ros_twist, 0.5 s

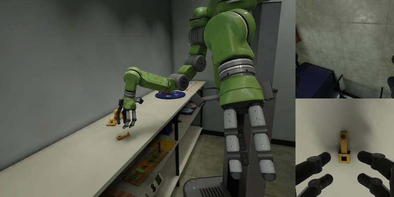R 568 55 83, 26 -2 -97, -56 81 -16, 37, tips 18 -27 147, 18 26 147, -18 27 147, -18 -26 147. L 293 676 246, 4 49 -87, -54 -72 -43, 126, tips 18 74 147, 18 -74 147, -18 -74 147, -18 74 147. Base. Camera 470 925 437, -3 -97 -25, -100 5 -7

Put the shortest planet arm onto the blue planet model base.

right_twist: {linear: {x: 0.024, y: -0.004, z: -0.055}, angular: {x: 0.02, y: 0.32, z: -0.02}}
right_gripper: {position: 0.037}
right_thumb: {thumb_x: 0.000, thumb_y: 0.000, thumb_z: 0.000}
right_index: {index_x: 0.000, index_y: 0.000, index_z: 0.000}
right_middle: {middle_x: 0.000, middle_y: 0.000, middle_z: 0.000}
right_ring: {ring_x: 0.000, ring_y: 0.000, ring_z: 0.000}
left_twist: {linear: {x: 0.000, y: 0.000, z: 0.000}, angular: {x: 0.00, y: 0.00, z: 0.00}}
left_gripper: {position: 0.126}
left_thumb: {thumb_x: 0.000, thumb_y: 0.000, thumb_z: 0.000}
left_index: {index_x: 0.000, index_y: 0.000, index_z: 0.000}
left_middle: {middle_x: 0.000, middle_y: 0.000, middle_z: 0.000}
left_ring: {ring_x: 0.000, ring_y: 0.000, ring_z: 0.000}
cmd_vel: {linear: {x: 0.000, y: 0.000}, angular: {z: 0.000}}
